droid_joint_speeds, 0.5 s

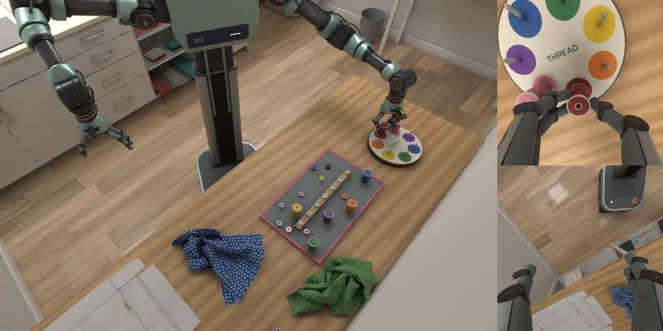R joints -19 110 112 -78 65 112, 415 -455 272, 0 0 -100, 0 100 0, 126, tips 0 -75 146, 12 74 147, -12 74 147. L joints 11 52 66 51 -86 71, 428 613 75, 0 0 -100, 0 -100 0, 26, tips 0 22 146, 12 -22 147, -12 -21 147. Torso joints 808. Base. Camera 1200 -154 1056, -59 13 -80, 26 96 -3

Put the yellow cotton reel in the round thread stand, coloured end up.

[0.00, 0.00, 0.00, 0.00, 0.00, 0.00, 0.00, 0.000, 0.000, 0.000, 0.000, 0.000, 0.000, 0.000, 0.000, 0.000, -0.02, 0.04, 0.05, 0.04, -0.03, 0.03, 0.69, 0.000, 0.012, 0.000, 0.000, -0.010, 0.000, 0.000, -0.011, 0.000, 0.000, 0.000, 0.000, 0.000]
